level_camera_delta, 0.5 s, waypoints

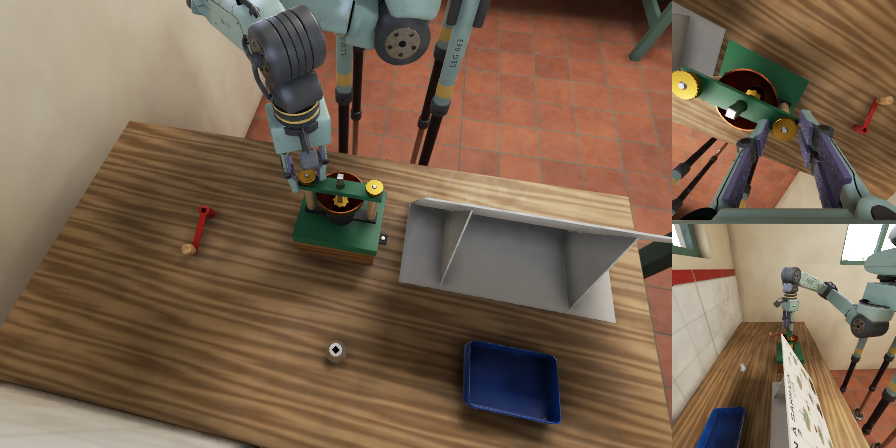R -63 517 371, 0 100 0, -97 0 -24, 38. Base. Camera 725, -2 89 46, 100 2 0

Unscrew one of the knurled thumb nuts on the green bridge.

R500500500500592500499 B500500500
